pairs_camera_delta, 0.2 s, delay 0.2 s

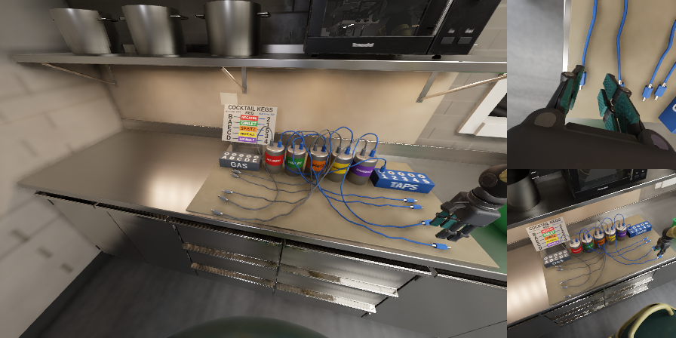R 649 205 573, 6 75 66, 31 -64 70, 36. Base. Camera 603, 0 -80 -60

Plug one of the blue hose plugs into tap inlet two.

position x=+1 y=+30 z=+4 rotation rx=-4.7 ry=-8.0 rz=-1.4 | base forward=+0 left=+0 turn_left=+0.0
